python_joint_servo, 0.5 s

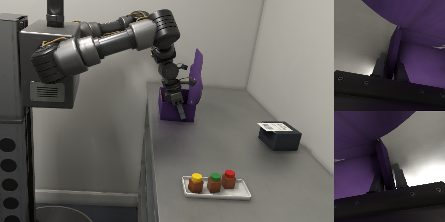R joints 114 0 -122 98 -61 -3 14, 581 -50 32, 40 -5 -92, -12 -99 0, 22. L joints 106 26 -109 105 -67 -13 -18, 603 170 34, 42 -5 -91, -11 -99 0, 20. Torso joints 683. Base. Camera 227 -1357 543, 20 92 -35, 98 -17 11
right.servo_j([1.997, 0.000, -2.129, 1.715, -1.067, -0.052, 0.238])
right.gripper.move(0.022)
left.servo_j([1.848, 0.447, -1.911, 1.836, -1.163, -0.230, -0.311])
left.gripper.move(0.020)
torso.move(0.683)
base.move(0.000, 0.000, 0.000)

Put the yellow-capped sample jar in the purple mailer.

right.servo_j([2.162, 0.018, -2.070, 1.728, -1.117, 0.073, 0.228])
left.servo_j([2.042, 0.547, -1.851, 1.778, -1.216, 0.125, -0.216])
left.gripper.move(0.029)
torso.move(0.684)
